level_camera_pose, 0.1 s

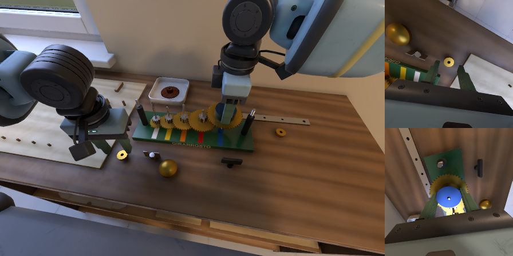R 85 288 279, -1 100 0, -11 0 -99, 53. L -190 346 201, 1 100 0, -100 1 -3, 44. Base. Head 9 52. Camera 1195, 0 79 61, 100 0 0
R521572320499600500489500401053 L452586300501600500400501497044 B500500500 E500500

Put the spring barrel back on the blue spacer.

R521576320499600500489500401041 E499500
